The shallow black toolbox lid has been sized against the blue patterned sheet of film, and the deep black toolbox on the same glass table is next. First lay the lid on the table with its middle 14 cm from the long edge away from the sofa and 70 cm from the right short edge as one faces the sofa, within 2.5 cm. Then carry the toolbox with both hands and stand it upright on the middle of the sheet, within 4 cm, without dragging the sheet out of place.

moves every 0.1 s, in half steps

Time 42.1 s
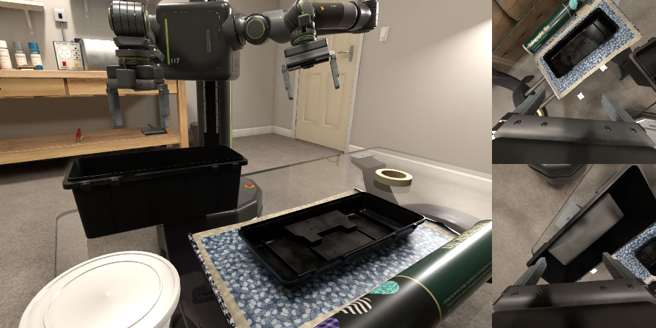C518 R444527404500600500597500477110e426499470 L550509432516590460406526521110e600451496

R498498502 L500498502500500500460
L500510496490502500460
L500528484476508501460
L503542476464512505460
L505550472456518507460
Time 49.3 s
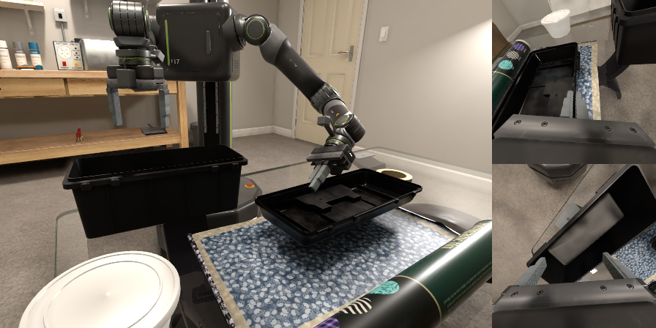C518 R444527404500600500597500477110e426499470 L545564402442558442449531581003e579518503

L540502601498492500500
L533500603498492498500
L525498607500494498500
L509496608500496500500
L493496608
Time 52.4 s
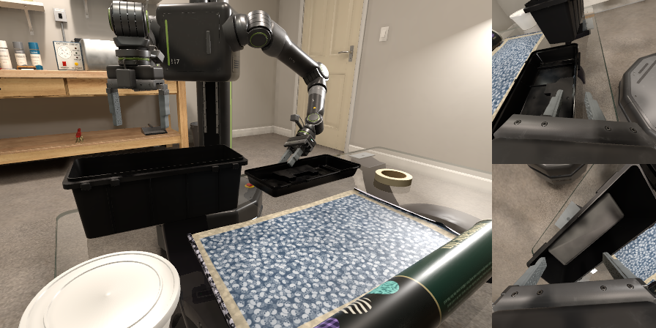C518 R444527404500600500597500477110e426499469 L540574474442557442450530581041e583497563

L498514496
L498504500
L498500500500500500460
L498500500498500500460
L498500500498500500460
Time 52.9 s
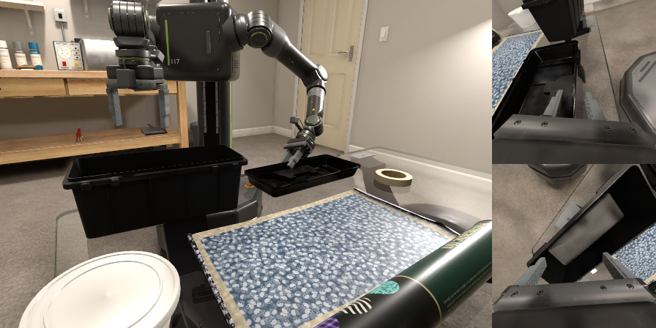C518 R444527404500600500597500477110e426499469 L540576474442558442450531581040e582499563

hold
L498498500498500502467
hold
hold
hold
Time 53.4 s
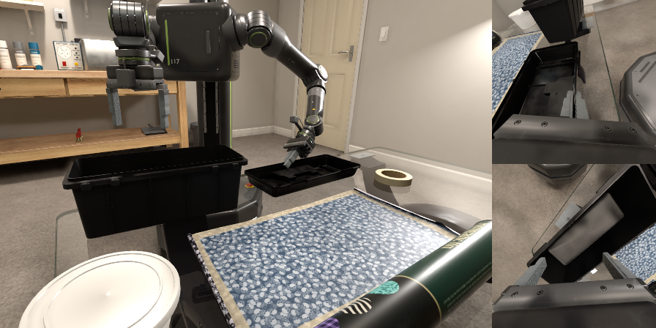C518 R444527404500600500597500477110e426499469 L540575474442557442450531581003e582499563

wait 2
L496484506
L494470514
L490484520
L487508522500502500500
L492518514
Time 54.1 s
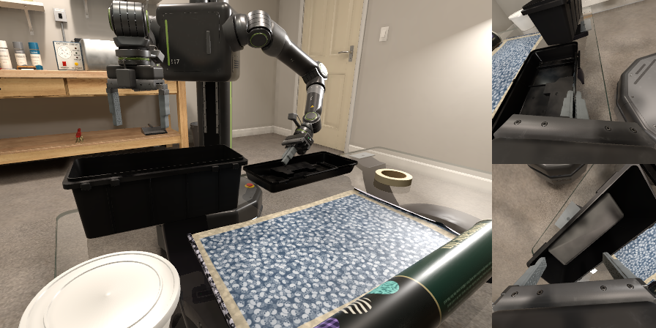C518 R444527404500600500597500477110e426499469 L538573477441557443450530581003e582497565

L498518506498500498534
L498510502
L500506502500500500500
hold
hold
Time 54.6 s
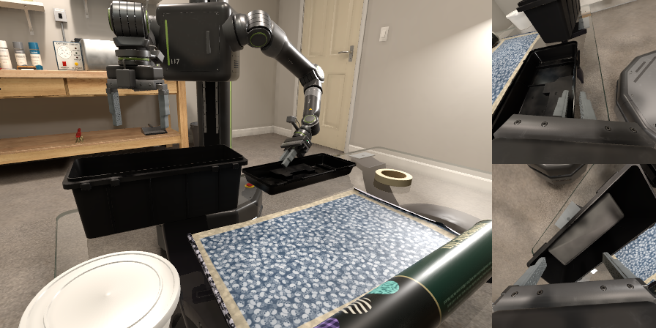C518 R444528404500600500597500477110e426499469 L538576478442558442450531581027e580499566

hold
hold
hold
R486502496498500494460 L496478506
R474506489496498486460 L490454512
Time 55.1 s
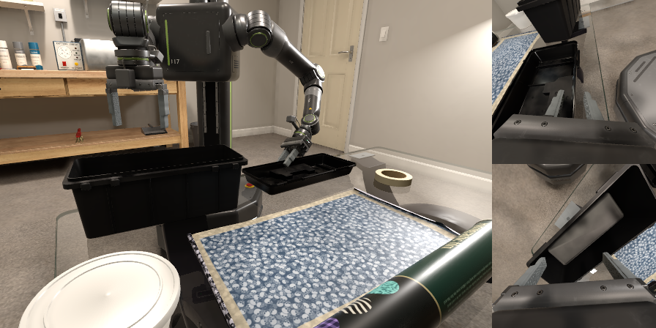C518 R444527404500600500597500477110e424500469 L538575478442558443450531581037e581497567

R462508485496498482460 L468438505498504506500
R456506485494498480500 L446436495498510510512
R450508485495498476500 L426442480496514514500
R444510485495498474460 L415450470494514516500
R440508487493498474500 L409456464494514514500
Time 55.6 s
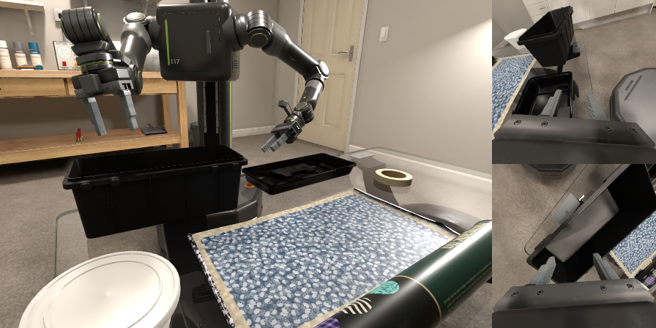C518 R431530399522597496595477480066e409504468 L522559475432550447455529585049e583496564

R438504488493498474500 L409458462496512512500
R436504492495498474500 L413456460498510510500
R434504496495498474500 L415456460498508508500
R436506498495498474500 L417456458498506506500
R438508500495498474500 L419456454500504504500
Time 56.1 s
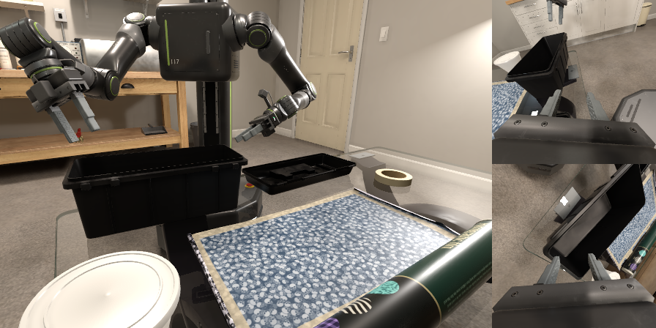C518 R414532396546589491587454484055e390506471 L498547464424543452460528587049e569519557

R444516505493498474500 L423458446502500502500
R450522509493498474500 L429462440506494500500
R458524513495500474500 L434470432510492496500
R466528515497500476500 L438480426514492494500
R476530515497500476500 L440492426518494492500
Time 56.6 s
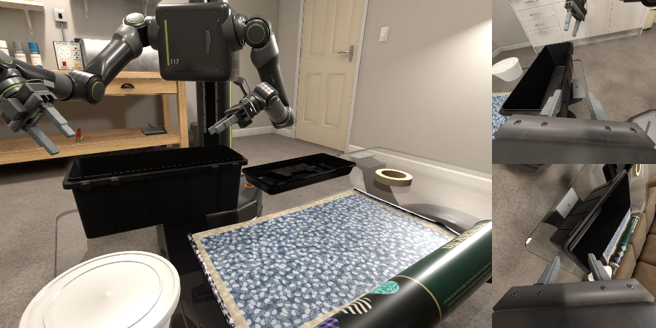C518 R401538398566574488573433487055e376509476 L479539446427547451456522587049e543542535

R484528514497500478500 L442498429520498490500
R492520512496500480500 L443500439518502488500
R496514510498502482500 L447498451516502488500
R502508506498502484500 L451496465516502490500
R504502504496500486500 L457494477512502492500
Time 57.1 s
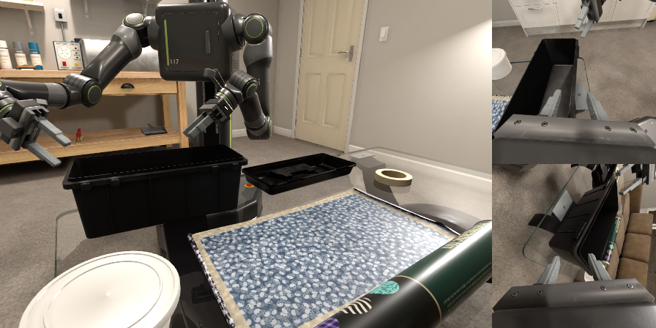C518 R398544401579560486559420489055e372512480 L464538430432562461458511590049e518547509

R504500502 L476496487506500496500
hold
hold
L500498502
hold
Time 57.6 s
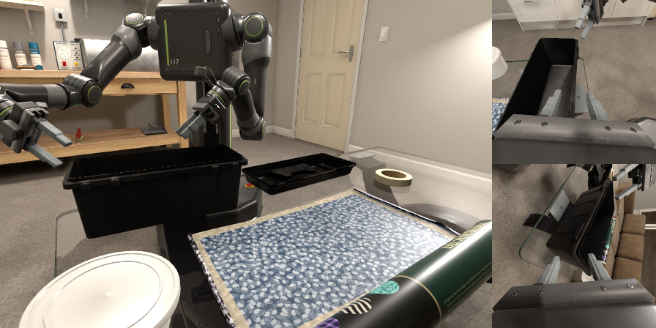C518 R399544401581557485556418490055e371512480 L461538428433564463458509590049e513546505

hold
hold
R502496504 L502500502
hold
R502498504 L502500500
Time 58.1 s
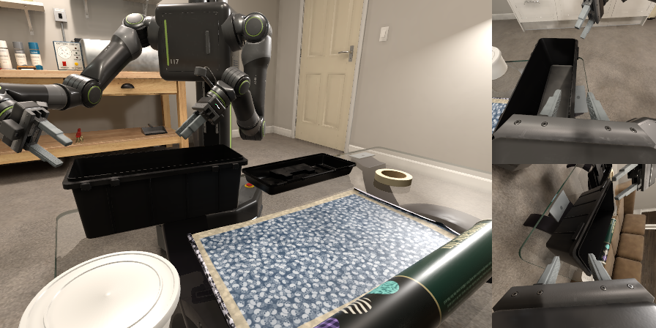C518 R399544401581557485556418490055e371512481 L461538428433564463458509590049e513546506

hold
R502498502
hold
R506500500 L498510500
R516506498 L496530496
R522512497 L492544494
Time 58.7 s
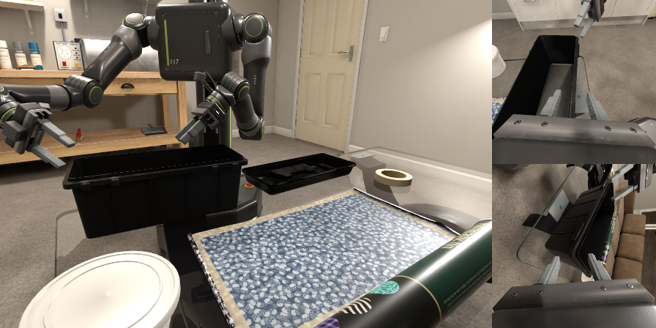C518 R401545400581557485556418490055e372513480 L460543427433564463458509590049e512546507

R524512499 L490544492
R522512499 L492538492500500500500
R520512498 L494528496
R520510498500498500500 L496516498500500500460
R516508498 L498506500500500500460
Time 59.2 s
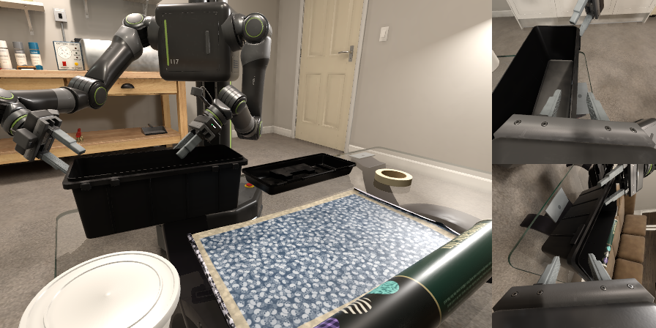C518 R407549399581557486556418490055e376513479 L458551425433564463459509591049e510547510

R512506498 L500500500500500500460
R512506500
R510504500
L500498502500500500462
hold
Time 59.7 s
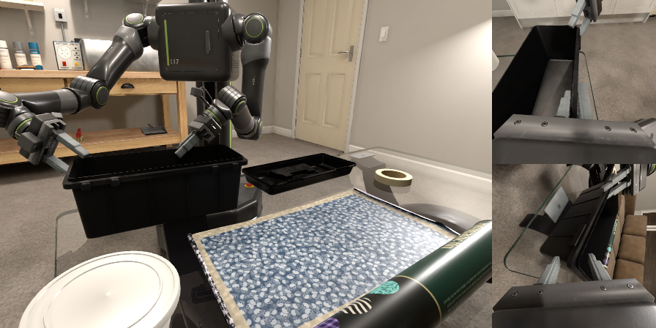C518 R409551399581557486556418490055e378513479 L458551425433564463458508591013e510547510

hold
R500496502500500500460
R500496502500500500460
R500498502500500500460
hold
hold
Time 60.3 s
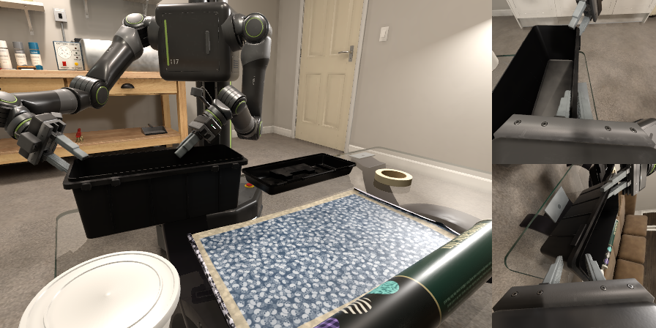C518 R408551399581558486557418490038e378513479 L458551425433564463458508591013e510547510

R502496502498500500460
R506500504500500498490
R508508504500500498490
R508508504500498500490
R508508506500498502490
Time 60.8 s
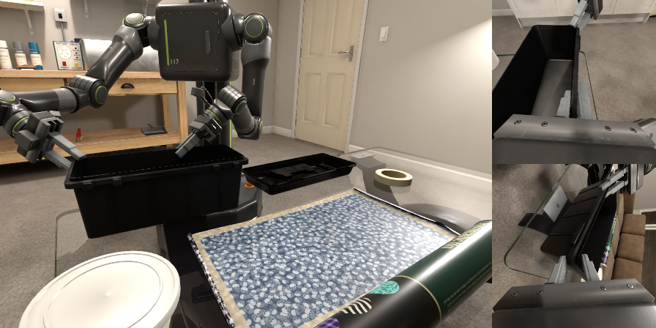C518 R408549399581557485556418490030e377513479 L458551426433564463458508590013e510547510

hold
hold
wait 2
R508482506 L498474500
R508458506 L498450500
R508442504 L496434498
